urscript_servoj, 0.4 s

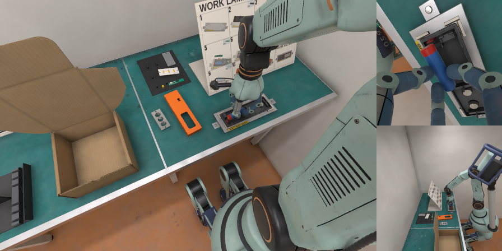R joints 19 -6 129 1 55 38, 263 -98 62, -19 0 -98, 53 -84 -11, 17, tips 0 -16 145, 16 10 146, -14 6 144. Torso joints 73. Base. Head -25 63. Camera 64 183 547, 41 -19 -89, -42 -91 0
servoj([0.3251, -0.0968, 2.2505, 0.0186, 0.9554, 0.6589])
rq_move(224)
set_thumb([0.000, -0.016, 0.145])
set_index([0.016, 0.010, 0.146])
set_middle([-0.014, 0.006, 0.144])
set_torso([0.073])
set_base([0.000, 0.000, 0.0000])
set_head([-0.4321, 1.0996])

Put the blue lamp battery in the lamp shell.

servoj([0.3262, -0.0781, 2.2588, 0.0125, 0.9342, 0.6808])
rq_move(251)
set_thumb([0.000, -0.015, 0.145])
set_index([0.010, 0.006, 0.144])
set_middle([-0.011, 0.007, 0.144])
